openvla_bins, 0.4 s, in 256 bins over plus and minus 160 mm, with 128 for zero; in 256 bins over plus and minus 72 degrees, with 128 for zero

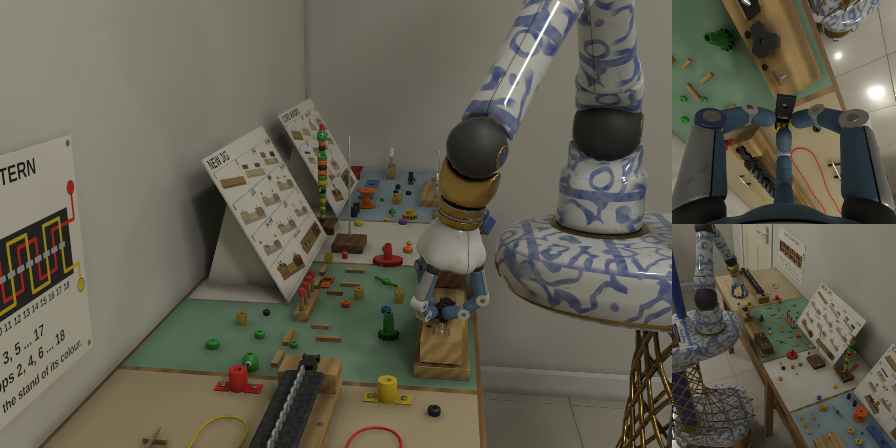R 137 125 1008, -14 87 47, 35 49 -80, 16, tips 0 -19 133, 14 9 133, -10 6 131. Base. Camera 503, -1 -96 -27

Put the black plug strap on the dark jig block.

128 128 128 128 128 128 22 128 128 128 128 128 128 128 128 128 131 71 128
